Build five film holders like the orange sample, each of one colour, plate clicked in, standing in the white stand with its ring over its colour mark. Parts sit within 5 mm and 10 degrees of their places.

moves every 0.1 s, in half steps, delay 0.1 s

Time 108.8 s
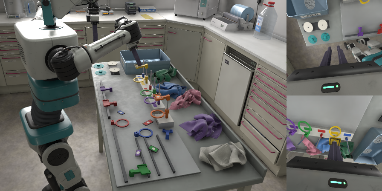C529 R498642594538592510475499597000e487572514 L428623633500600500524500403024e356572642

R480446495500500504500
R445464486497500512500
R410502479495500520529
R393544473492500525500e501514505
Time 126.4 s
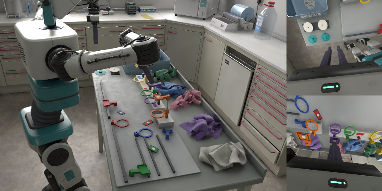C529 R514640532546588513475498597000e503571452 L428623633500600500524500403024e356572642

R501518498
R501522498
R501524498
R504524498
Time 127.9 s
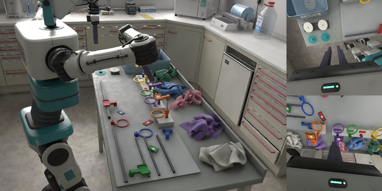C529 R513634525545589507487499599000e502569447 L428622633500600500524500403024e356572642

R480508381501586510500e486500457
R478516384501588510500e486510452
R477520386504590509500
R476522388505590508500
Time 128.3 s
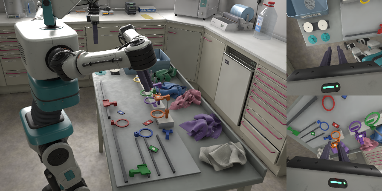C529 R509635499536592483547498589028e498570437 L428622633500600500524500403024e356572642

R475524390505588508500
R474526391506588506500
R474530396509588505500
R476532400508588502500
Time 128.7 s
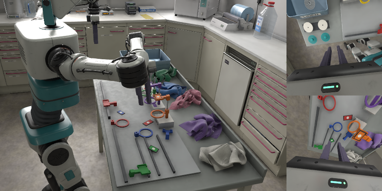C529 R504640475514594470592499540028e491578420 L428623633500600500524500403024e356572642

R478532401507588500500
R478532403508586498500
R480534404508586498500
R481538407508586498500
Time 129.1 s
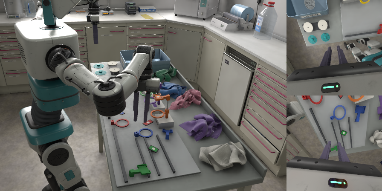C529 R499647453494597475597499475028e474592402 L428623633500600500524500403024e356572642

R482542410508584495500
R482546410504582493500e391514463
R484550409502576492500e398478472
R487556413501554494500e415470482
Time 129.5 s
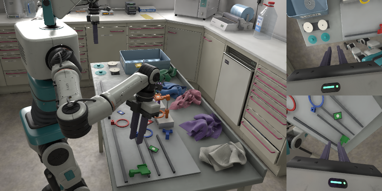C529 R495656433485598489562500421028e450600391 L428623633500600500524500403024e356572642

R491558425500530496500e438486491
R495544453e467496497
R497528482e487502499
R499514497
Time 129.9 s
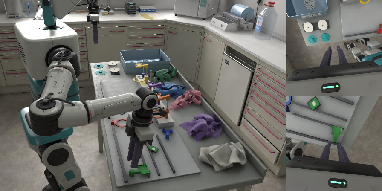C529 R493668417485599494538500407028e436596388 L428622633500600500524500403024e356572642

hold
R500500500500500500500
hold
hold
R500514500
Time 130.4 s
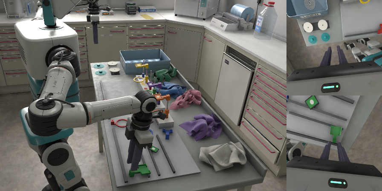C529 R493669417485599494538500408028e436597388 L428623633500600500524500403024e356572642

R498530499499502502500
R498538499
R499538502
R500530500
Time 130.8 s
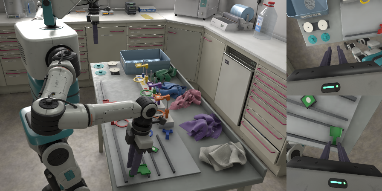C529 R493675417484599493537500407028e437596388 L428623633500600500524500403024e356572642

R500518500
R500510500
hold
hold
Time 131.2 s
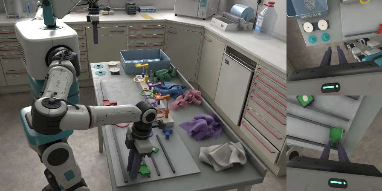C529 R493679417484599493537499407028e438596388 L428623633500600500524500403024e356572642

R500500500500500500472
hold
hold
hold
hold
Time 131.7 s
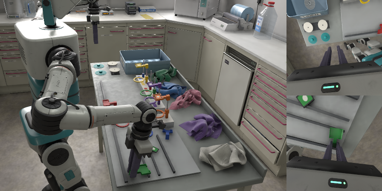C529 R493679417484599493537499407015e438596388 L428623633500600500524500403024e356572642

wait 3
R500490500
R498474503e491508499
R495452516500496500500
R493434535501488498500
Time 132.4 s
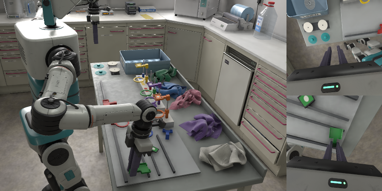C529 R493677417485599493537499407015e437596388 L428623633500600500524500403024e356572642

R487430565500468500500
R482436592500446500500e542498504
R486446606503430499500e560500508
R491452609503422499500e581498516
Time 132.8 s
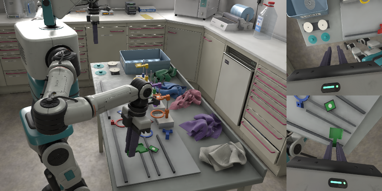C529 R490662430488599490558499419015e441596389 L428623633500600500524500403024e356573642

R495456614504420500500e600490524
R499460616504418500500e612484539
R504464619504418500500
R508464619506420501500
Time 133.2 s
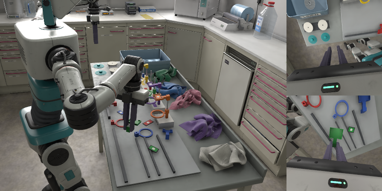C529 R489652455496599487594499466015e462594395 L428623633500600500524500403024e356572642

R513466619506420501500
R516468621506418501500
R519470621505418503500
R522472620505420503500e573470600
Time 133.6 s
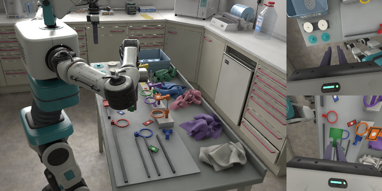C529 R491645480503599490596500526015e487588413 L428623633500600500524500403024e356572642

R527474619505420503500e559470600
R532474619503418502500e550478600
R534476618503418502500e540484601
R540480617505418503500e530488599
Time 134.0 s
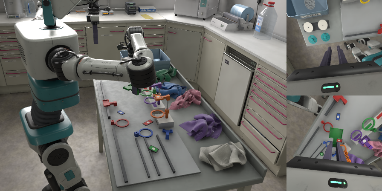C529 R496639507505600494563501577015e501582436 L428622633500600500524500403024e356572642

R546482614503418502500e522490597
R550486611503420502500
R555490612502428504500
R558496609501440503500
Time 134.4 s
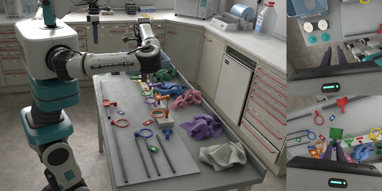C529 R506634535503600499500501600015e506579464 L428623633500600500524500403024e356572642

R561508597501462498500
R556518578502484497500
R536520545
R519518516501500498500
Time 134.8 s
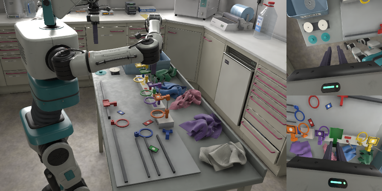C529 R516636553502600500476501597015e505580479 L428623633500600500524500403024e356572642

R509510501
R503504499
hold
hold
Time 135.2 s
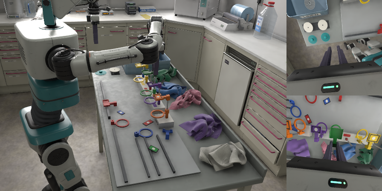C529 R518638555503600500476500597015e505581482 L428623633500600500524500403024e356572642

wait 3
R502504501
R503510499501502503500
R500512500
R500510500
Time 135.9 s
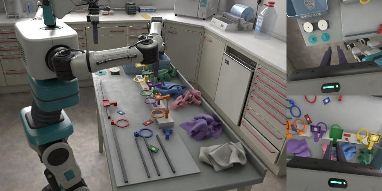C529 R519639555502600500476500597015e505582482 L428623633500600500524500403024e356572642

R500508500
R500510500
R500510500
R500510500
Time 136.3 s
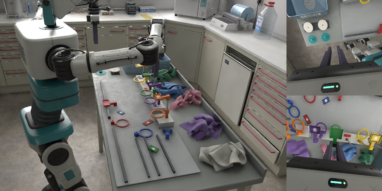C529 R519641555501600500477500597015e505583481 L428623633500600500524500403024e356572642

R500510500
R500510500
R500510500
R500510500
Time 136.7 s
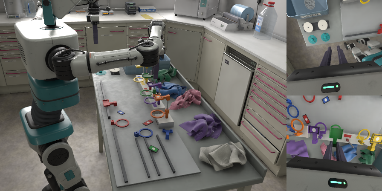C529 R519644555501600500477500597015e505584481 L428623633500600500524500403024e356572642

R500510500
R500508500500500500510
R500504500500500500509
hold
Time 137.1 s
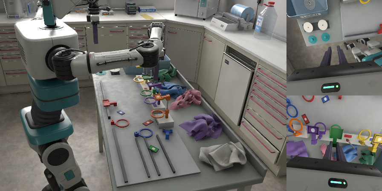C529 R519646555501600500477500597015e506585481 L428623633500600500524500403024e356572642

hold
hold
hold
hold
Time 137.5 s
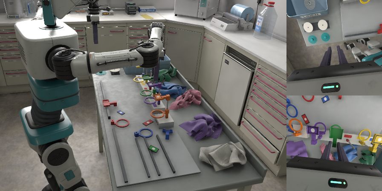C529 R519646555501600500477500597024e506585481 L428623633500600500524500403024e356572642

hold
R500490500
R499476497
R494448494
R487428483
